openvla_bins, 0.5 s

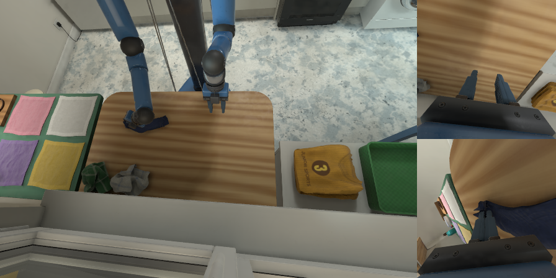R -417 -94 992, -63 3 78, 72 40 57, 4. L 37 -128 791, 9 53 84, 99 5 -14, 41. Base. Camera 1028, -12 -32 -94

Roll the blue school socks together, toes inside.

134 131 131 133 111 133 0 128 128 128 128 128 128 110 128 128 128
